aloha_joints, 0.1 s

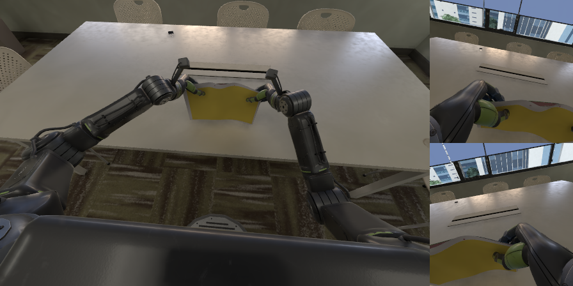R joints 29 15 -19 101 21 -67 64, 598 -99 931, 28 64 -71, 92 -40 0, 13, tips 19 38 125, 22 54 122, 4 77 125, -12 78 121, -27 80 109. L joints 52 40 -57 103 30 -55 99, 596 102 953, 29 -65 -71, -91 -40 0, 13, tips 18 -38 124, 21 -55 122, 4 -77 125, -13 -78 122, -28 -80 109. Torso joints 423. Base. Head 5 58. Camera 93 6 1378, 53 4 -85, 8 -100 0
[0.902, 0.700, -0.996, 1.799, 0.530, -0.960, 1.727, 0.14, 0.018, -0.038, 0.124, 0.021, -0.055, 0.122, 0.004, -0.077, 0.125, -0.013, -0.078, 0.122, -0.028, -0.080, 0.109, 0.499, 0.261, -0.336, 1.765, 0.360, -1.168, 1.119, 0.13, 0.019, 0.038, 0.125, 0.022, 0.054, 0.122, 0.004, 0.077, 0.125, -0.012, 0.078, 0.121, -0.027, 0.080, 0.109, 0.423, 0.000, 0.000, 0.000, 0.080, 1.005]

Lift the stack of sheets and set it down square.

[0.902, 0.701, -0.996, 1.799, 0.530, -0.961, 1.727, 0.00, 0.019, -0.041, 0.123, 0.021, -0.051, 0.121, 0.004, -0.077, 0.125, -0.013, -0.078, 0.122, -0.028, -0.080, 0.109, 0.499, 0.261, -0.336, 1.765, 0.359, -1.168, 1.119, 0.00, 0.020, 0.042, 0.123, 0.021, 0.050, 0.120, 0.004, 0.077, 0.125, -0.013, 0.078, 0.121, -0.027, 0.080, 0.109, 0.423, 0.000, 0.000, 0.000, 0.079, 1.003]
